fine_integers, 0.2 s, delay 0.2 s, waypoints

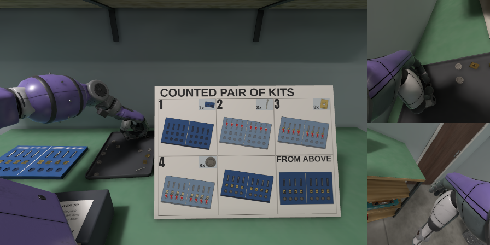R 332 -398 239, 18 0 -98, 98 0 18, 96, tips 15 -12 123, 21 106 124, 4 106 125, -13 107 122. L 468 588 21, 3 -1 -100, -98 20 -3, 2, tips 18 -33 106, 19 -58 108, 7 -43 68, -10 -40 60. Base. Head 45 27. Camera 194 65 370, 63 63 -45, 71 -71 0
33214,-39793,23915,21256,21329,1874,9600,1504,-1208,12305,2108,10569,12422,397,10637,12531,-1252,10676,12160,46807,58789,2098,-19770,24162,-425,247,1768,-3332,10630,1874,-5814,10838,668,-4343,6797,-974,-4016,5983,0,0,0,7868,4630

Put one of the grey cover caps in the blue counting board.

33207,-39825,23889,21256,21330,1874,9600,1492,-1200,12307,2113,10562,12425,393,10631,12533,-1256,10666,12164,46789,58773,2484,-19773,24175,-424,0,1810,-3635,10473,1936,-5401,10647,669,-4446,6389,-974,-4116,5823,-61,24,4,7822,4647
